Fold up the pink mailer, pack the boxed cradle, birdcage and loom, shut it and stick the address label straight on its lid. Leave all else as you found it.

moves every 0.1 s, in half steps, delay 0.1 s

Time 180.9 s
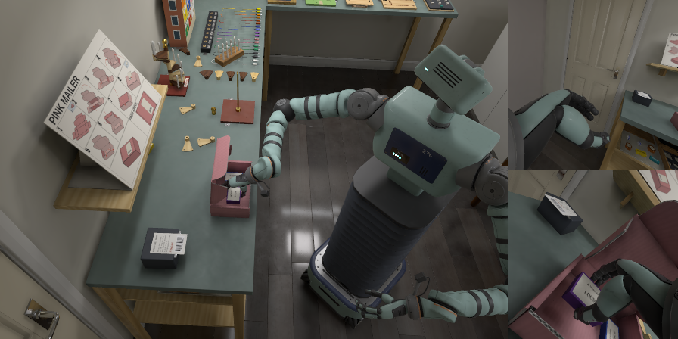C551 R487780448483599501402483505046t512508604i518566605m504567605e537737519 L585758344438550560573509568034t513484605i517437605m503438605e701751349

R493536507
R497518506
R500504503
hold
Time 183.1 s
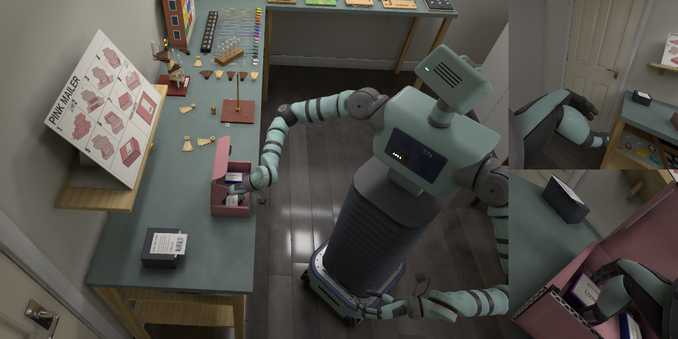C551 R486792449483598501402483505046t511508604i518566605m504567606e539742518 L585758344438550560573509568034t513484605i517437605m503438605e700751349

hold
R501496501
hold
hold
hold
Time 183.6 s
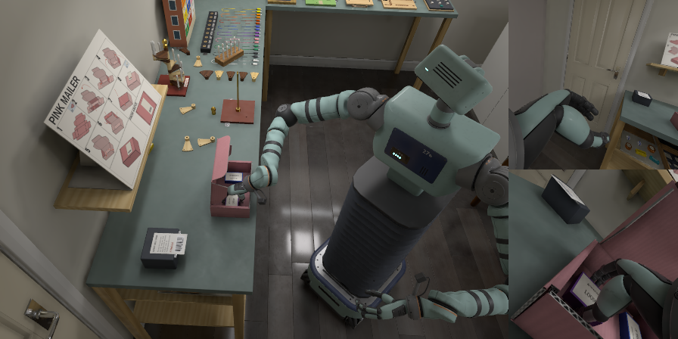C551 R486792449482598501402482505046t512508604i518566605m504567606e540742518 L585758344438550560573509568034t513484605i517437605m503438605e701751349

hold
Rt501506500i500496500m500498500
Rt500499500i500501500m500501500
hold
Rt500499500i500502500m500502500
Rt500498500i500502500m500502500
Rt500497500i500503500m500503500
Rt500493500i500508500m500508500
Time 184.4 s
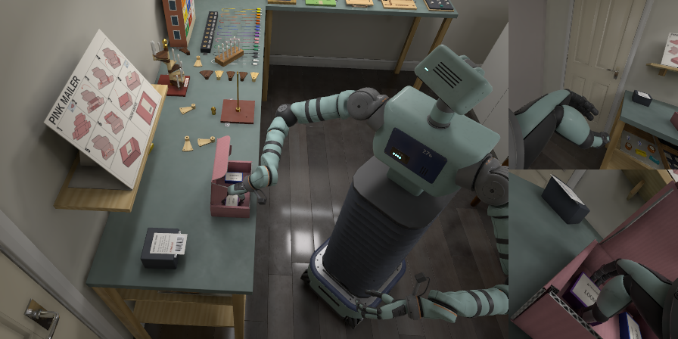C551 R485792449482598501402482505051t512506604i518569605m503569606e540742519 L585758344438550560573509568034t513484605i517437605m503438605e701751349

Rt500492500
Rt501493500
hold
R501494501
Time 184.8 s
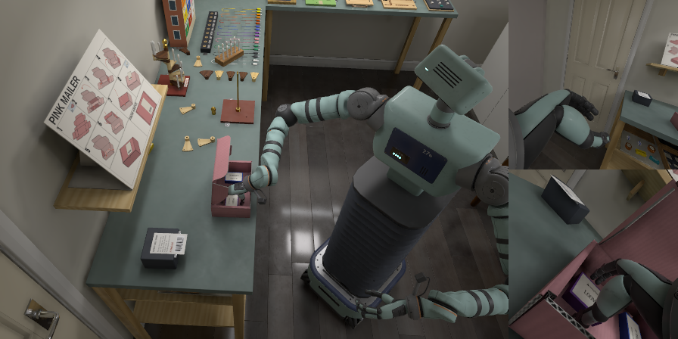C551 R485792449482598501402482505065t512499605i518576605m503576606e539742519 L585758344438550560573509568034t513484605i517437605m503438605e701751349

R501486501
R504462501t500502500
R510436501t500504500
R523422505t500504500
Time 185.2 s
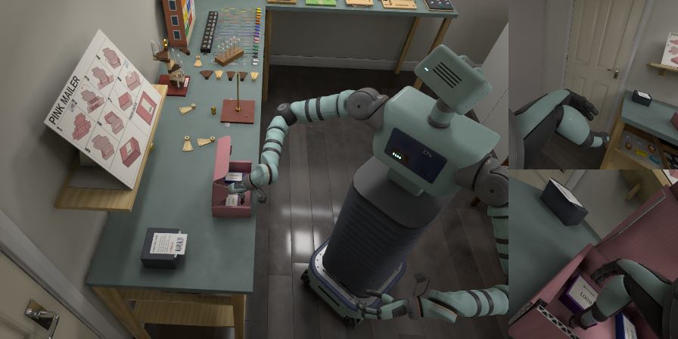C551 R486786449482598501402482505065t513498605i518577605m503577606e539740520 L585758344438550560573509568034t513484605i517437605m503438605e701751349

R540420510e492470520
R561438523
R577462538
R569480561
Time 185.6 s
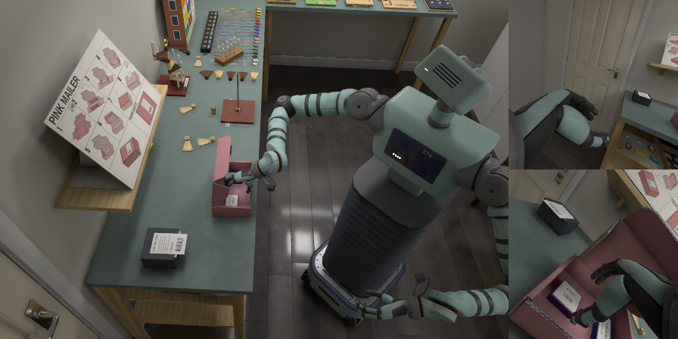C551 R494773451482598500402482505062t513502605i518577605m503577606e538735525 L585758344438550560573509568034t513484605i517437605m503438605e701751349

R546490585
R526496600
R516498604
R512498595
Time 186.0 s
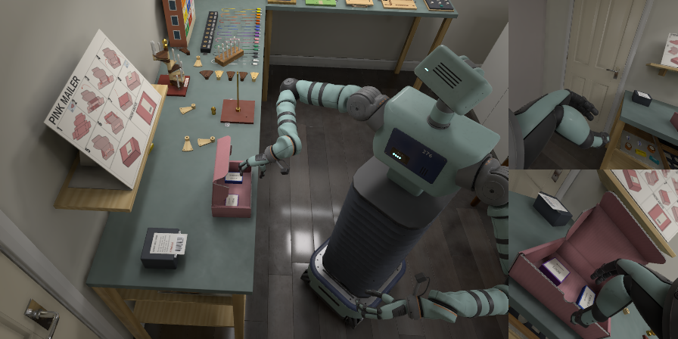C551 R505770468482598500402482505062t513502605i518577605m503577606e545724542 L585758344438550560573509568034t513484605i517437605m503438605e701751349

R507496576
R506496566
R504498562e527416518
R499502565501502499500e545484537
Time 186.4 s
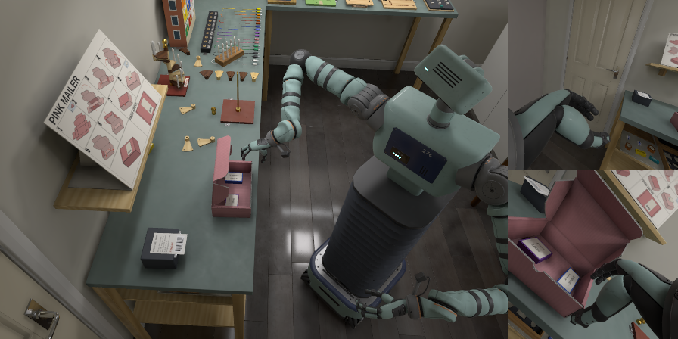C551 R506770487482598500402482505062t513502605i518577605m503577606e552700552 L585758344438550560573509568034t513484605i517437605m503438605e700751349

R492502578501506499500e563530558
R479502591500508500500e569536555
R468504597501510501500e567540548
R457506591501510501500e552538533
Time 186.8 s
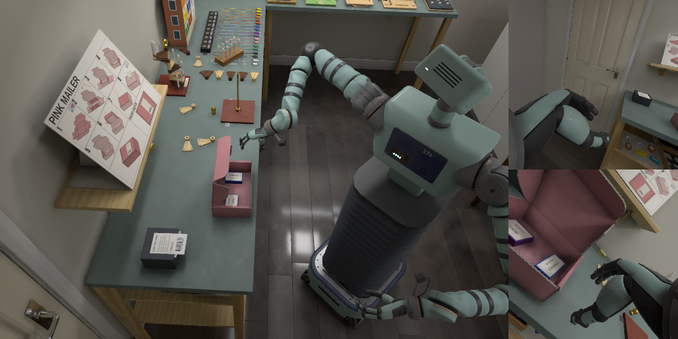C551 R504771503483599500402483508062t513502605i518577605m503577606e565701563 L585758344438550560573509568034t513484605i517437605m503438605e700751349

R447508582501512501500
R432514565501512501500
R417518546500510500500
R406518526500510500500e436494460
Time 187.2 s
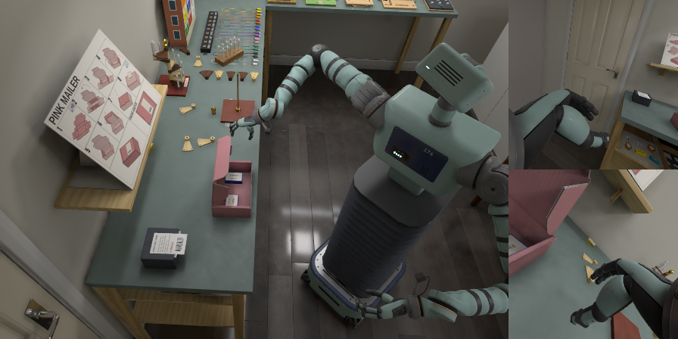C551 R489774522484599502403483517062t513502605i518577605m503577606e568706565 L585758344438550560573509568034t513484605i517437605m503438605e700751349

R401518513501508501500
R400514509500508503500
R401512508500508503500
R410512505501508501500
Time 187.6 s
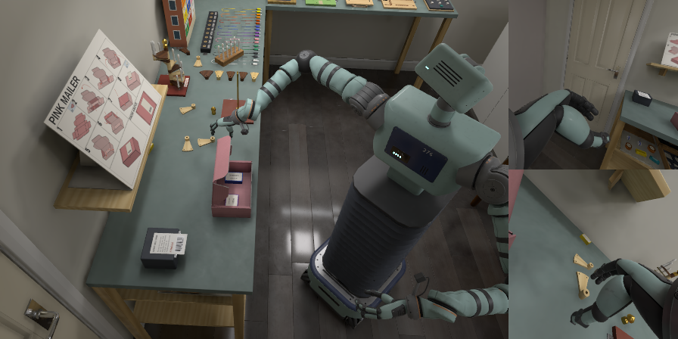C551 R470779526484599503404484522062t513502605i518577605m503577606e557709557 L585758344438550560573509568034t513484605i517437605m503438605e700751349

R421512502501506501500
R449506498500504503500
R482498496
hold
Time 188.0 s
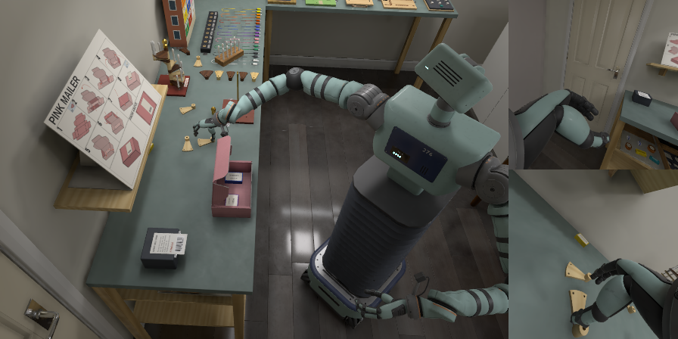C551 R453783527484599504405483527062t513502605i518577605m503577606e548721547 L584758344438550560573509568034t513484605i517437605m503438605e700751349

hold
hold
hold
R501496499
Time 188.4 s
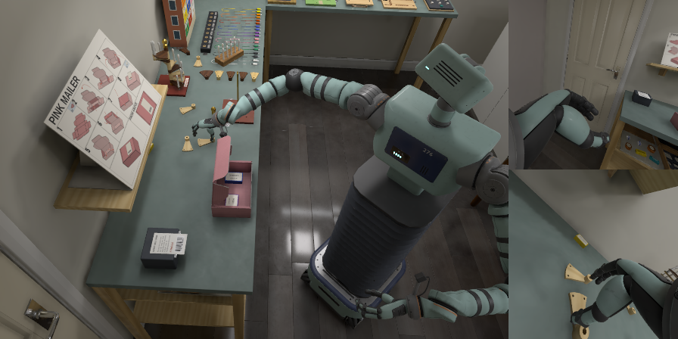C551 R453782527483598504405483527062t513502605i518577605m503577606e548721547 L585758344438550560573509568034t513484605i517437605m503438605e700751349

hold
R503494497
hold
R503496500
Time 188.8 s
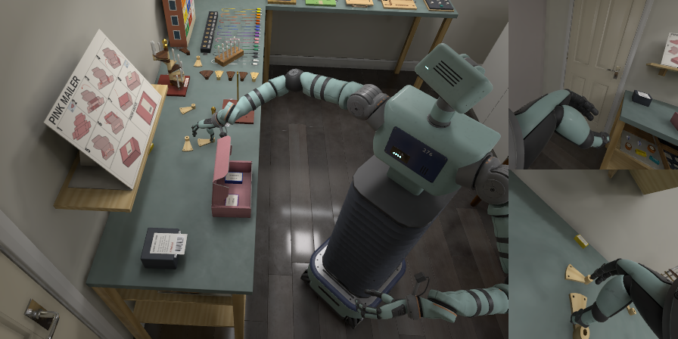C551 R453782526483598504405483527062t513502605i518577605m503577606e548721547 L585758344438550560573509568034t513484605i517437605m503438605e700751349

hold
B501499500
B507494500
B518486500
B528478500
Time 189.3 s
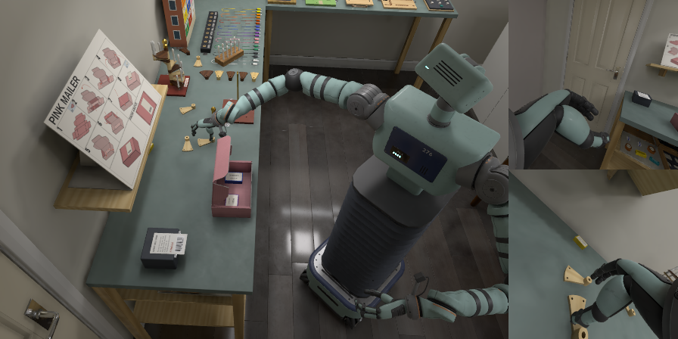C551 R450780526482598504405482527062t513502605i518577605m503577606e543721546 L582757344437549560573510568034t513484605i517437605m503438605e696751349

B536471500
B543466500
B547464501
B547463501
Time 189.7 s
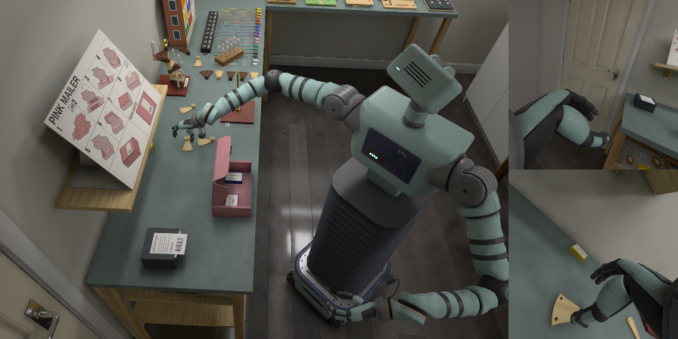C551 R424782524483598504405483526062t513502605i518577605m503577606e520721544 L557758342438550560573509568034t513484605i517437605m503438605e673751347

B544465500
B540469500
B533474500
B524481500
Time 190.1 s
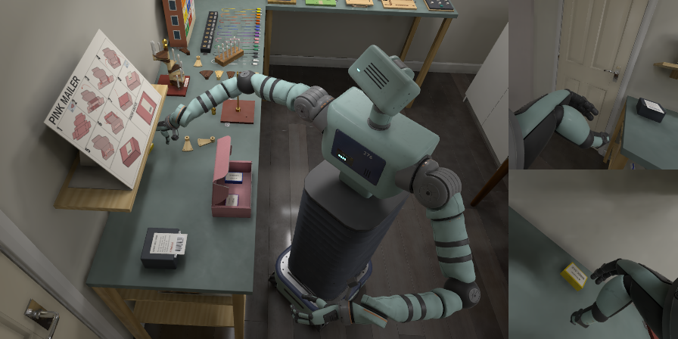C551 R403783522483599504405483526062t513502605i518577605m503577606e502721543 L536758340438550560573509568034t513484605i517437605m503438605e655751346

B513489500
hold
hold
hold
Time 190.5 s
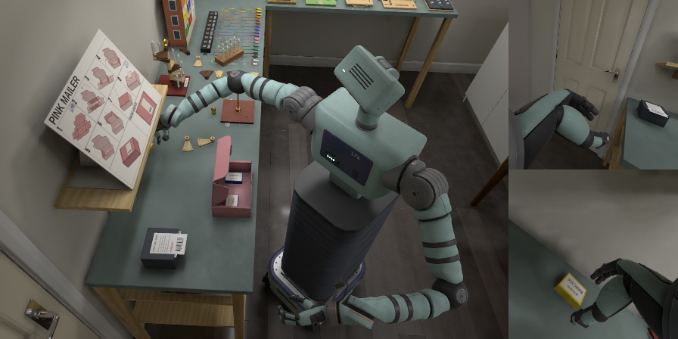C551 R398782522483598504405482526062t513502605i518577605m503577606e494720543 L531758340437550560573509568034t513484605i517437605m503438605e647750346

hold
hold
hold
hold
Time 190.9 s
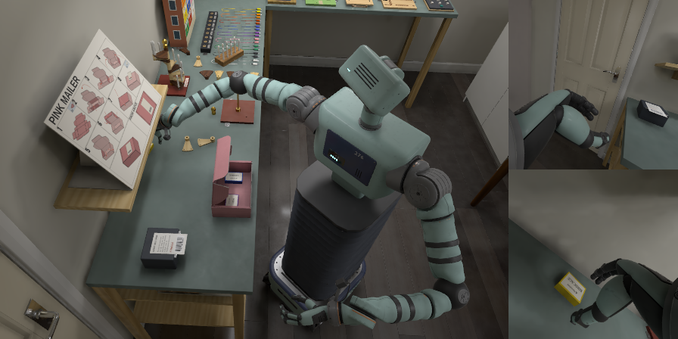C551 R397782522483599504405483526062t513502605i518577605m503577606e493722542 L530758340438550560573509568034t513484605i517437605m503438605e646751346

hold
hold
hold
R491502497500500497500
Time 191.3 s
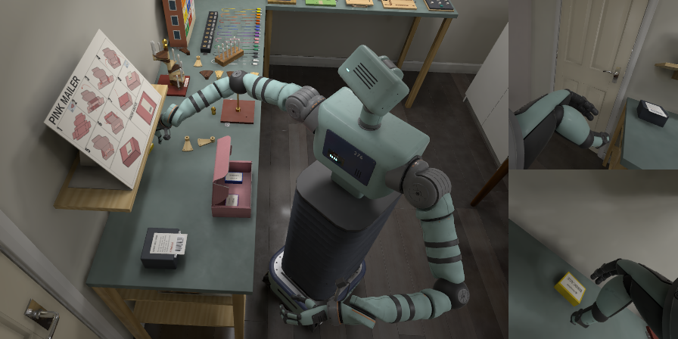C551 R398782522483598504405482526062t513502605i518577605m503577606e493721542 L530758340437550560573509568034t513484605i517437605m503438605e646751346

R481510493498502496500
R471520489497502494500
R469528489498500493500
R480532492
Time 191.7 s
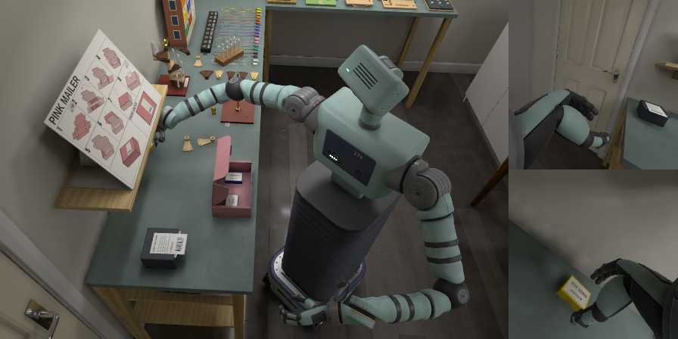C551 R393786521487599503405487527062t513502605i518577605m503577606e490725537 L530758340438550560573509568034t513484605i517437605m503438605e646751346

R491532497
R499524501
R501512501
hold
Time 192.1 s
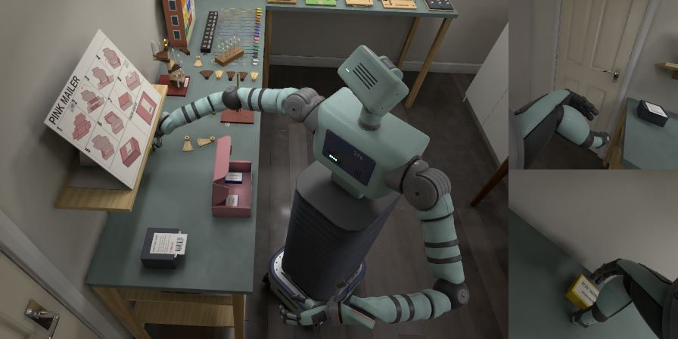C551 R390793520488599503405488527063t513501605i518577605m503577606e487731530 L530758340437550560573509568034t513484605i517437605m503438605e646751346

R503500500
hold
hold
Rt500505500i500495500m500495500
Rt500511500i500489500m500489500
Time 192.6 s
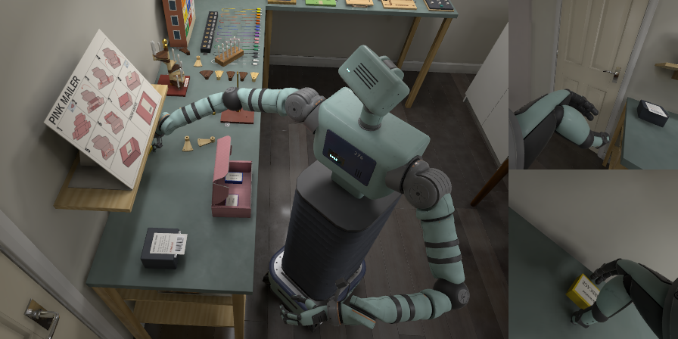C551 R390793520488599503405488527062t513502605i518577605m503577606e487731529 L530758340437550560573509568034t513484605i517437605m503438605e646751346

Rt500512500i500488500m500488500
Rt500512500i500488500m500488500
Rt500511500i500495500m500494500
Rt500506500
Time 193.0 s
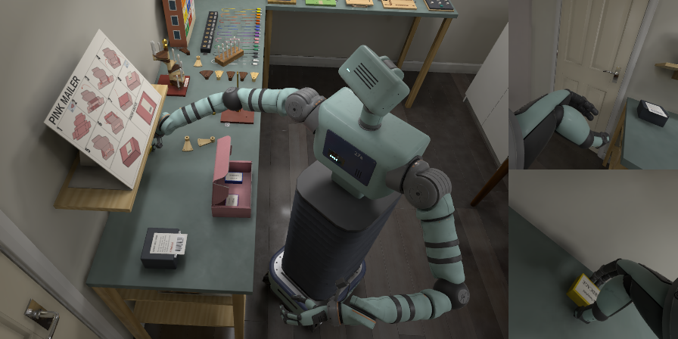C551 R391793520488599503405488527039t513511605i518563605m503563606e487731530 L530758340437550560573509568034t513484605i517437605m503438605e646751346

Rt501504499i500498499m500499499
Rt501508499i500494499m500497499
Rt501511498i499492498m500496498
hold
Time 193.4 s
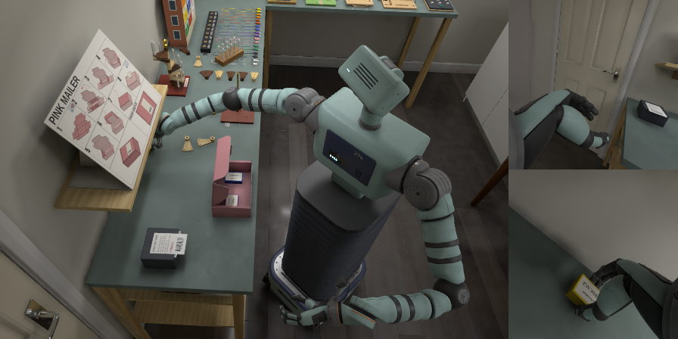C551 R391793520488599503405488527037t513512604i518562605m503562605e487731530 L530758340437550560573509568034t513484605i517437605m503438605e646751346

Rt501513498i500492499m500495499
hold
hold
hold
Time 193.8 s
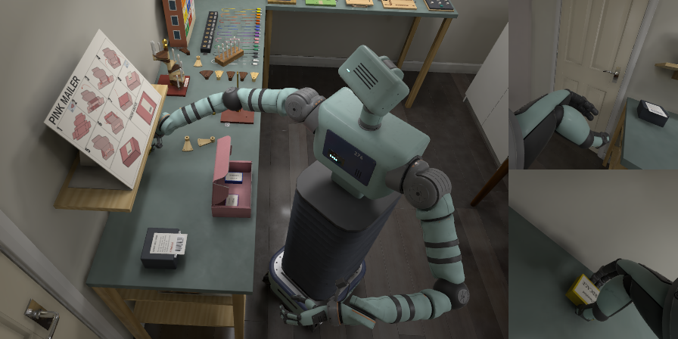C551 R390793520488599503405488527036t513513604i518561605m503561605e487731530 L530758340437550560573509568034t513484605i517437605m503438605e646751346

hold
hold
R503482500
R506466503
R529454511
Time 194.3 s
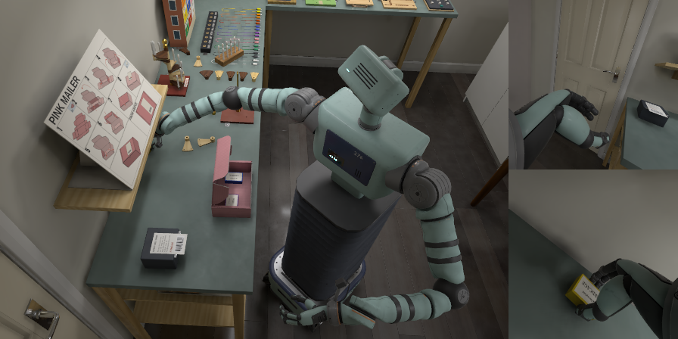C551 R391791520488599503405488527036t513513604i518561605m503561605e487731530 L530758340438550560573509568034t513484605i517437605m503438605e646751346

R556450517
R573452523
R580458524
R573466520
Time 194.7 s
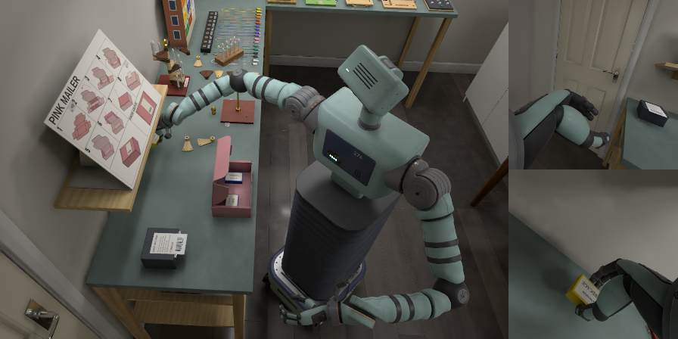C551 R405781525487599503405487527036t513513604i518561605m503561605e496716547 L530758340437550560573509568034t513484605i517437605m503438605e646751346

R557472513e522426529
R533484506e510450510
Re501484501
R503496500
